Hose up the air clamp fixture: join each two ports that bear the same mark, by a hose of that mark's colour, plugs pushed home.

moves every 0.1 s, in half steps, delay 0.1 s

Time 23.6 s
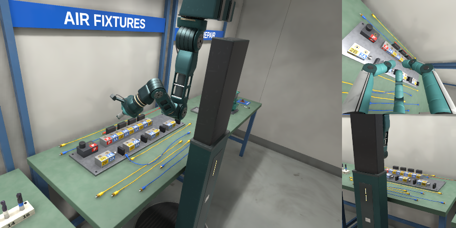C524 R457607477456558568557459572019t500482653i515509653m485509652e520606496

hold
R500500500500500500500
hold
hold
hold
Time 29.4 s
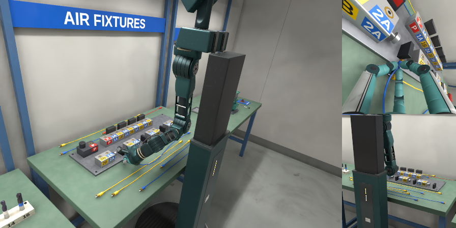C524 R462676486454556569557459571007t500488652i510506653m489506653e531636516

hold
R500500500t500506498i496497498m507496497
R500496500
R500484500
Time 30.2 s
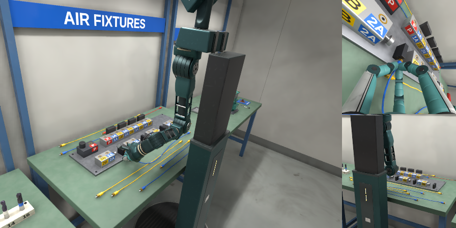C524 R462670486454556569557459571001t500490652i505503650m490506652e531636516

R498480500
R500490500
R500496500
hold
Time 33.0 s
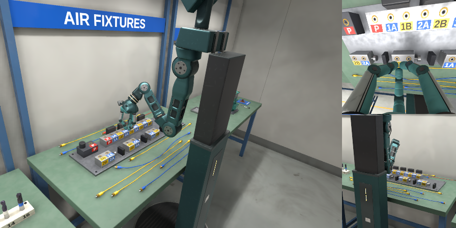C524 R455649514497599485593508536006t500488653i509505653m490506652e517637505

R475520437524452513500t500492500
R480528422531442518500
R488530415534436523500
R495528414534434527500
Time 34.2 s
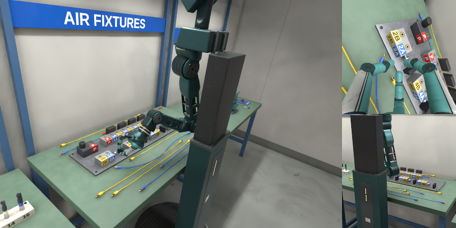C524 R458661473434574514495478597026t500479653i519511653m482510652e546633517

R534528473523448533500
R519540481518460524500
R506548489510476515500
R495544495505490505500
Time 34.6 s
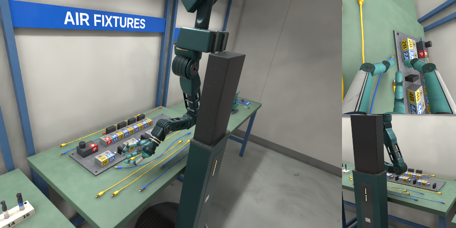C524 R463667468418557499471460587026t500479653i519511653m482510652e551627531

R493534497
R494518499
R498508500
hold
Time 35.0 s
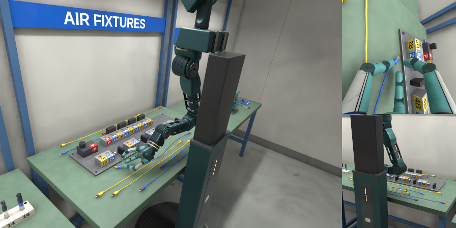C524 R462673467417556498469458586026t500479653i519511653m482510652e551628530

hold
R500500500
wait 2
R480510501500494502500
R462520502500492502500
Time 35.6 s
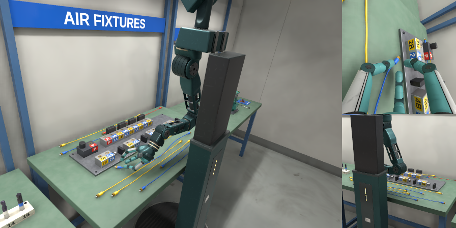C524 R462673467417556497469459586026t500479653i519511653m482510652e551628530

R460524500498494502500
R471522498
R484516498
R492508499t500504500i497498500m502499500
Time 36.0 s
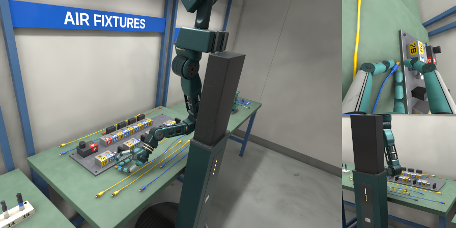C524 R455678467417555494466459585026t500479653i519511653m482510652e553630521

R500506500t500505500i495497500m504498500
Rt500505500m504498500
R502506500t500504500i495497499m504498500
Rt500502499m502499499
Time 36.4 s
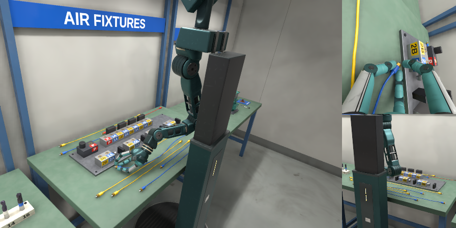C524 R454679467417555494466459585016t500485652i515508653m486508652e552630520

R502504502t500505498i492496496m506496497
Rt500509495i489493493m511494493
Rt500510495i489493493m512493493
Rt500510495
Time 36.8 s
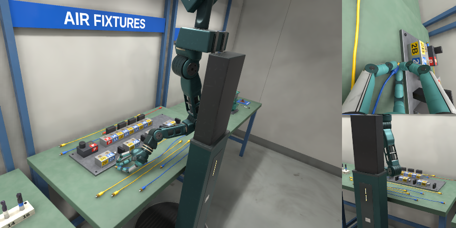C524 R455679467417555494466459585006t500487652i506503648m488507651e552630520

R502498500i496498498
R500494500
R500482500t500508497i499499500m509494496
R500472500t500506498i502501502m507495497
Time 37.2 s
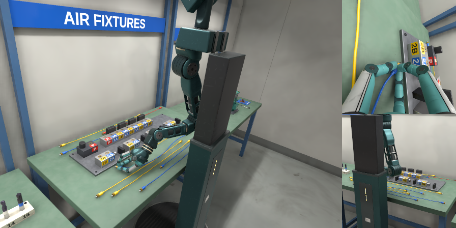C524 R455678467417555494466459585004t500487651i503502647m488507651e552630520

R500466500i501501501
R500464500t500505498i503502502m506496497
R500468500t500503498i504502502m504497498
R500478500
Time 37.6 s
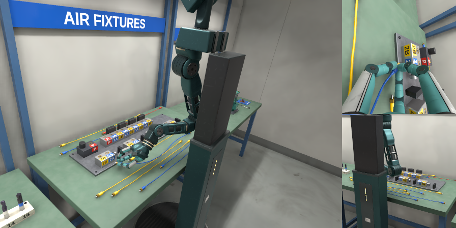C524 R455671467417555494466459585006t500486652i505503648m487507652e553630521

R498490500t500504498
hold
hold
hold
R500474500495506493500
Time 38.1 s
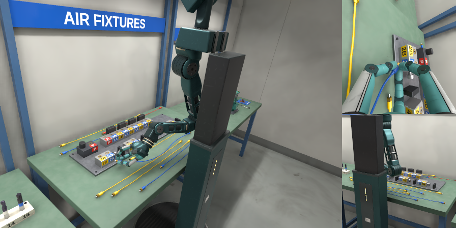C524 R455669467417555494466459585008t500486652i507504649m487507652e553630521

R496450501486514486500
R489442508476526473500i499500500m505497497
R482452517468536462500
R478462531461544457500
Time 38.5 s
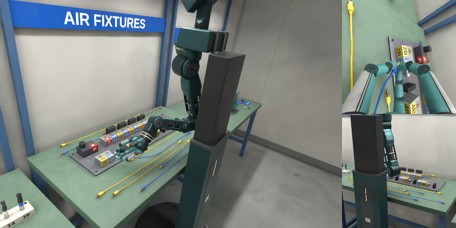C524 R454662468423563496471470591008t500486652i507504649m487507652e551631517

R480474543457548454500m504497498
R486480557455550454500
R493484566455552456500i501500500
R501486575455552456500
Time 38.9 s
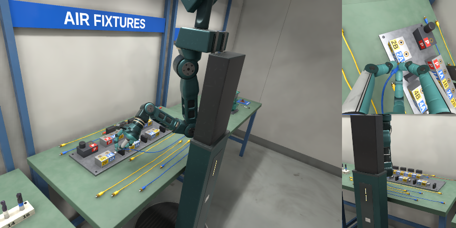C524 R451656476446584496499504600007t500486652i506504649m487507652e541635505

R508486580455554456500t500505498i499500499m506496497
R514486583455554458500t500506497i498499498m508495496
R520486584455554458500t500507497i496498498m509494495
R525488587455554458500t500508496i496497497m510494494
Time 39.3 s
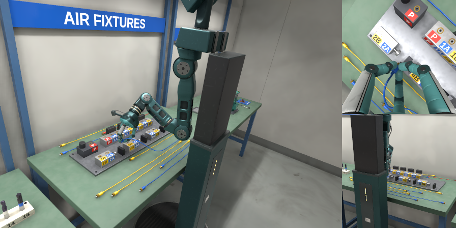C524 R453653492471594482541529586007t500486652i506504649m487507652e531637500

R529492589455554458500t500509496i495497498m511493494
R533498586456552460500i496498498
R534506578460546463500m512493494
R527524561469534470500t500509495
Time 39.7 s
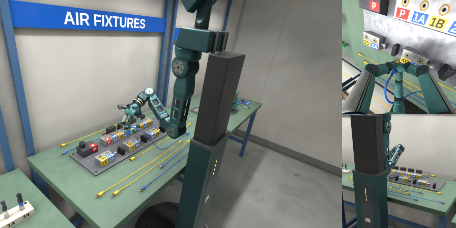C524 R459651509487590459578535552004t500487652i503502647m488507651e522637503

R520538541481522479500
R511542521490512487500
R503534506
R500522500502500500500t500506498i502501501m507495496
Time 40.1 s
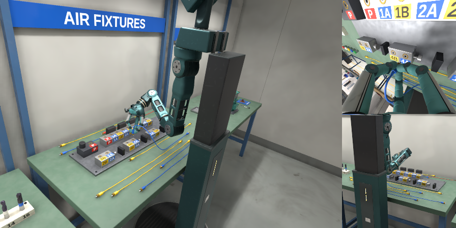C524 R464657518493583445591528531003t500487652i503501647m488507652e521637506

R500510500m507495496
R500504500t500506497m507495496
Rt500504498i504502502m503497498
Rm503497498
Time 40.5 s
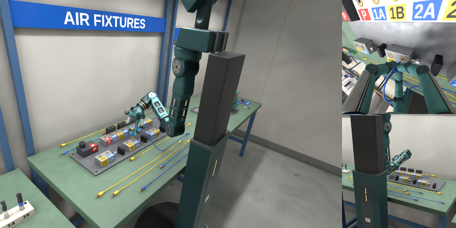C524 R464660518493584446591528532005t500486652i504502648m488507652e521637505

Rm504497498
hold
hold
hold
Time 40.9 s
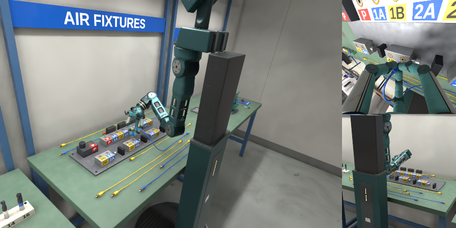C524 R464660518493584446591528532008t500486652i507504649m487508652e521637505

hold
hold
hold
R498508502498500502500
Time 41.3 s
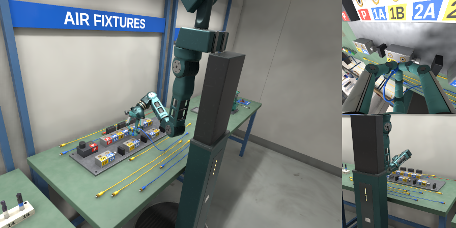C524 R464660518493584446591528532008t500486652i507504649m487508652e521637505

R499516504496500503500
R502516500496500503500
R503512493
R501508496
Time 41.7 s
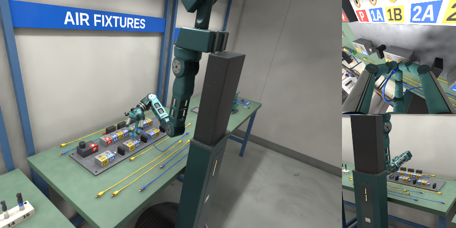C524 R464662519492583445590530531008t500486652i507504649m487508652e522637505

R500506500
R500508502
R500508500i499499499m507496496
R498508500t500505498i497499499m508495496
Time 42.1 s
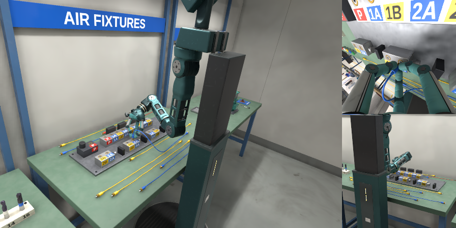C524 R464664518491583445590530531008t500487652i507504649m487508652e522637504

R498504500t500506497i496498498m509495495
Rt500507497i496497498m510494495
R500502500t500508496i496497497m511494494
Rt500509496
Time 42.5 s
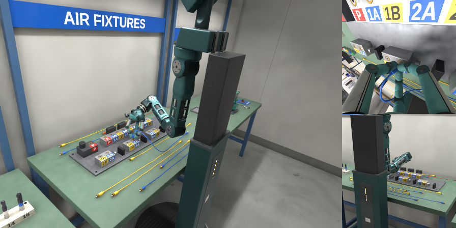C524 R464664518491583444590530531004t500487652i504502648m488507651e522637504

Ri496498498m511493494
hold
hold
hold
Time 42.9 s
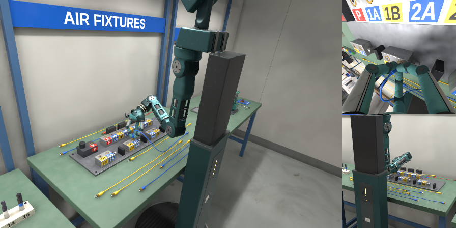C524 R464664518491583444590530531003t500487652i503501647m488507651e522637504

hold
hold
hold
R500502500
R500504502
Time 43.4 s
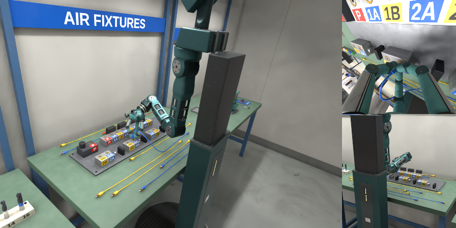C524 R464664518491583444590530531002t500487652i502501647m489506651e522637504

R500506502
R500508502
R500508502
Rt500508496m510494494
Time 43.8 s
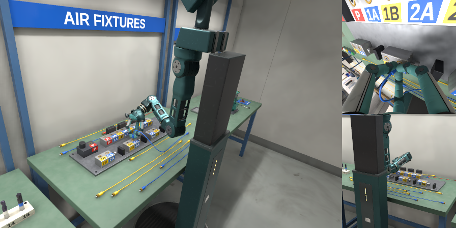C524 R464665519491583444590530531000t500489651i502501647m491505650e522637504

Rt500497502i509505506m497502503
hold
Ri508505505
hold
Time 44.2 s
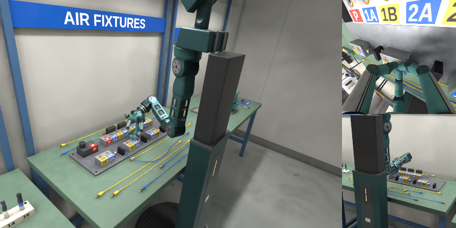C524 R464665519491583445590530531005t500488652i507504651m490506652e522637504

Rt500499500i505503502
Rt500494500i511506502m495503500
Rt500492500i515508502m493504500
Rt500493500i516509502
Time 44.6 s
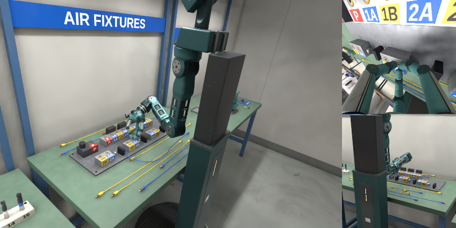C524 R464665519491583445590530531009t500486653i509505651m488507653e522637504

Ri516509503
Ri516509504
Ri516509505
R499484504i516509506
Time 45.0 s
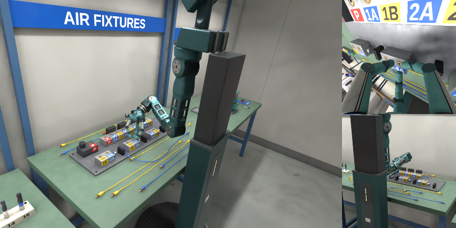C524 R464665518491583445590530531022t500479653i514508648m482511653e522637504

R499458508i517510507
R499438510
R501430508i496498500
R501430508i490494498
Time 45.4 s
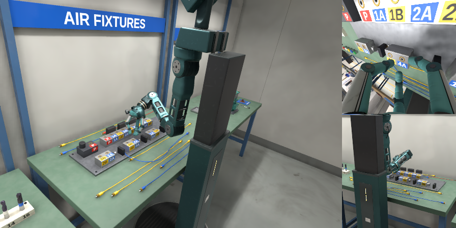C524 R464657520491583445590530531035t500479653i530517655m482511653e520637506

R501432508i489494498
R501452506i493496498
R500478502
R500496500
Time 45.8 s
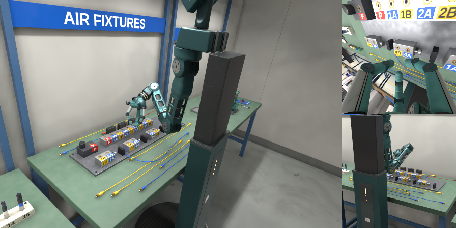C524 R464644521491583445590530531027t500479653i520512653m482511653e517636512

hold
hold
R500498500
R500490500e500490500
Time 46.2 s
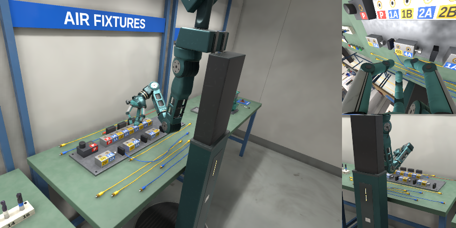C524 R464644521491583445590530531026t500479653i519511652m482511653e516636512

R500476500e500476500
R500462500e500462500
R500450500e499456504
R500446500e497454505
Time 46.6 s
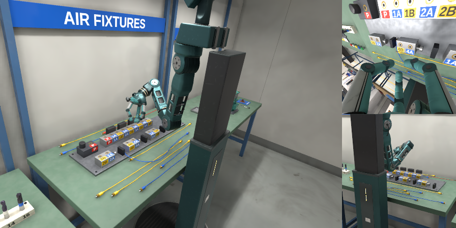C524 R464638521491583445590530531026t500479653i519511652m482511653e516632513

R500450500e498456502
R500456500e500456500
R500456500e500456500
R500458500e500456500
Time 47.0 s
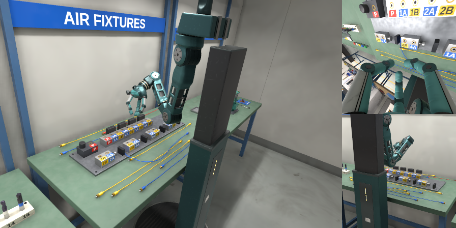C524 R464627521491583445590530531026t500479653i519511652m482511653e516623513

R500458500e500456500
R500460500e502456498
R500458500e502456498
R500462500e503456495
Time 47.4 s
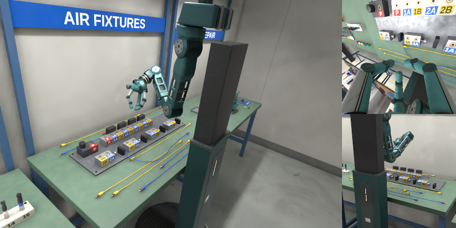C524 R464618521491583445590530531026t500479653i519511652m482511653e516613513

R500474500e503464493
hold
hold
hold
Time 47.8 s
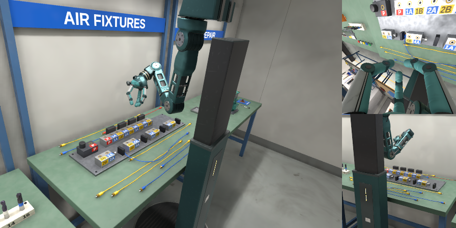C524 R464614521491583445590530531026t500479653i519511652m482511653e516606512

hold
hold
R493516481507498503500t500502500i498499500m502499500
R486536460513492506500t500504499i496498499m505497498
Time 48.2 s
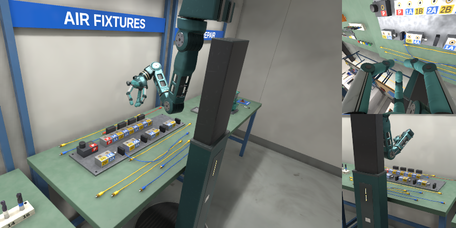C524 R464614521491583445590530531026t500479653i519511652m482511653e516607513

R486560433523480507500t500501500i498499500m502499500
R492578418533466505500
R507592408541450502500t500499500
R521598408543438502500
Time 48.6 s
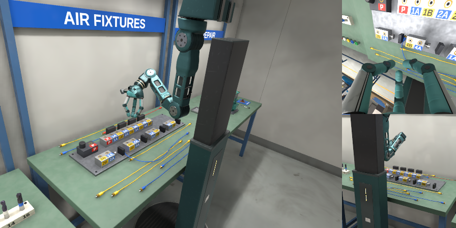C524 R462628508497592460581526552021t500481652i517510652m484509653e523607502

R532600412545432502500
R539600420543432502500
R546600429539436504500
R548598440533442505500
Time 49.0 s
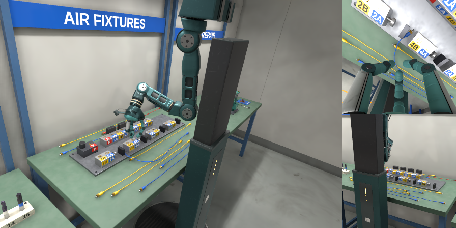C524 R469649491507599492547503588022t500481652i517510652m484509653e535607499

R543588459525456506500
R531574477515472506500
R517556489505486505500
R506538497
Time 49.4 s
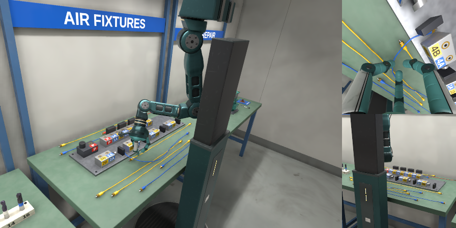C524 R477667484503599511520489597022t500481652i517510652m484509653e544605505

R500520500
R500508498
R500502498
hold
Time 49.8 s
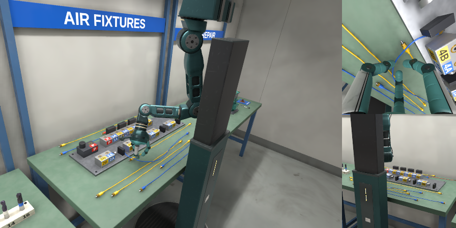C524 R477671484502599510520490598022t500481652i517510652m484509653e544605506

hold
R498516498500498500500
R496532499
R496536499
R498528498
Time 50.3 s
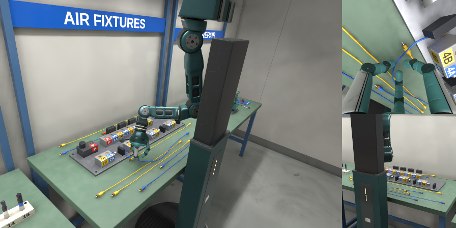C524 R477674483502599510519490598022t500481652i517510652m484509653e543605506

R500520500
R500512500
R500506500
hold
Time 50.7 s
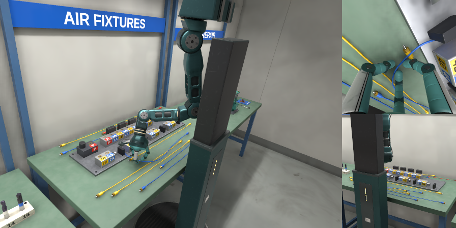C524 R477679483502599510519490598022t500481652i517510652m484509653e542605505

hold
Rt500502500i498499500m503498500
Rt500504500i496498500m505497500
Rt500504500
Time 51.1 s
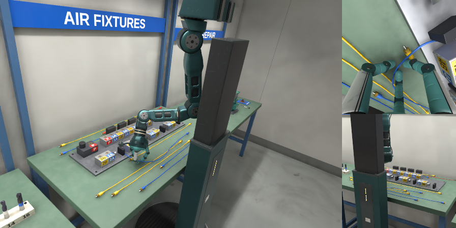C524 R477679483502599510519490598020t500481652i516509652m485509653e542605505

Rt500504500i496497500m505497499
Rt500504500i496497500m505497499
Rt500504500i496497500m505497500
Rt500504500i495497500
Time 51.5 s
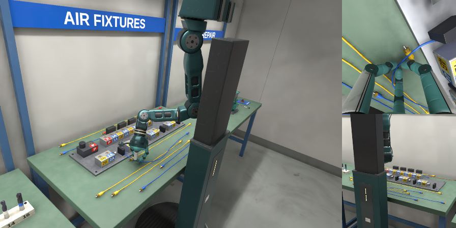C524 R477679483502599510519490598009t500486652i512507653m490506652e542605505

Rt500505500i495497500m505497500
Rt500506499i494497499m506496499
Rt500507499i493496499m507496499
Rt500503499i493496498
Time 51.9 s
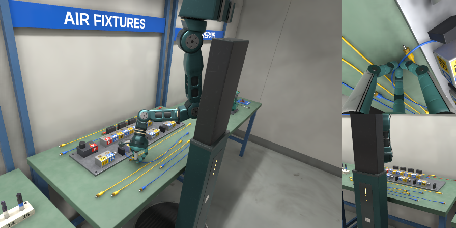C524 R477679483502599510519490598005t500488654i509505654m492505655e542605505

Rt500503498i496498498m505497497
Rt500508496i491495495m510494494
Rt500512495i488493493m514492492
Ri488493493m514492492
